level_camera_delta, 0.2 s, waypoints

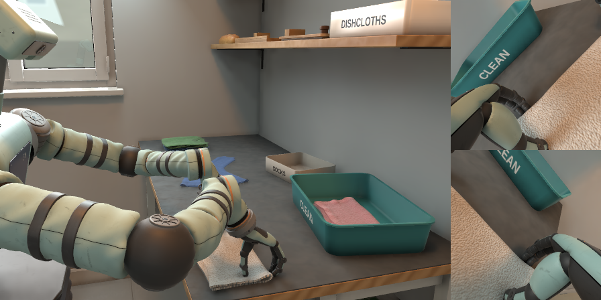R 73 458 782, -5 100 -1, 97 6 25, 48, tips 12 9 104, 18 70 105, 3 69 105. L 19 457 985, -5 100 -1, -97 -5 -25, 48, tips 12 -9 105, 18 -69 105, 3 -70 105. Base. Camera 1272, 0 24 97, 100 0 0

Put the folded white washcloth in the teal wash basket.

R499505500500500500500t500500500i500500500m500500500 L499505500500500500501t500500500i500500500m500500500 B500500500
